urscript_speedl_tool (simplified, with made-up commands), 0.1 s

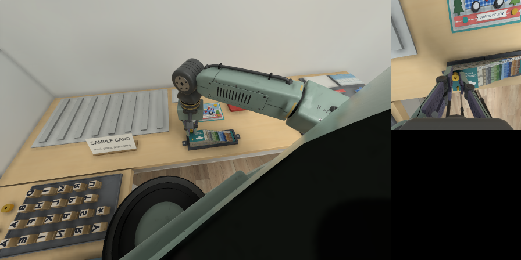R -16 447 309, 0 100 0, 100 0 -2, 13. Base. Head -33 55. Camera 1324, 0 82 57, 100 0 0

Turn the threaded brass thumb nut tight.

speedl(in_tool([0.000, 0.000, 0.000, -0.01, 0.00, 1.99]), a=5)
rq_move(238)
set_base([0.000, 0.000, 0.00])
set_head([0.00, 0.00])
